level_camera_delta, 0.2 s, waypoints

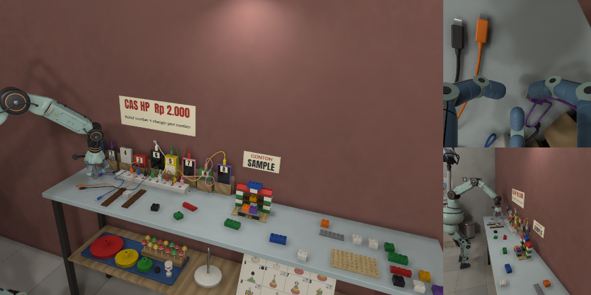R -622 789 1440, -19 97 15, 6 -15 99, 30, tips 0 -23 133, 20 12 133, -20 12 133. Base. Camera 829, 1 39 92, 100 -4 0

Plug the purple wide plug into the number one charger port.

R500502500477496490500t500500500i500500500m500500500 B500500500
